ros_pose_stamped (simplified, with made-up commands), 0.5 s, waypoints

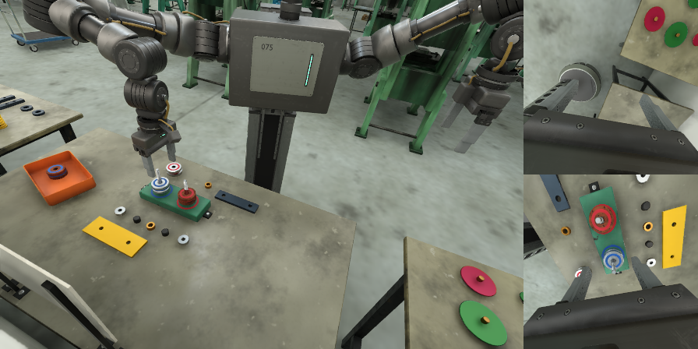R 396 -340 142, 0 0 -100, 90 -44 0, 72. L 439 389 339, 0 0 -100, 96 -28 0, 110. Base. Camera 956 -103 612, -76 7 -65, 0 100 10
right_pose: {position: {x: 0.3959, y: -0.3396, z: 0.1416}, orientation: {x: -0.848, y: -0.530, z: 0.000, w: 0.001}}
right_gripper: {position: 0.0720}
left_pose: {position: {x: 0.4393, y: 0.3889, z: 0.3386}, orientation: {x: -0.799, y: -0.601, z: 0.000, w: 0.001}}
left_gripper: {position: 0.1100}
base: {forward: 0.0000, left: 0.0000, turn_left: 0.000}

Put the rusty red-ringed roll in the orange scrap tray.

right_pose: {position: {x: 0.4255, y: -0.2723, z: 0.0851}, orientation: {x: -0.893, y: -0.451, z: -0.001, w: 0.001}}
left_pose: {position: {x: 0.4400, y: 0.3894, z: 0.3381}, orientation: {x: -0.799, y: -0.601, z: 0.001, w: 0.000}}
base: {forward: -0.0001, left: 0.0000, turn_left: 0.000}
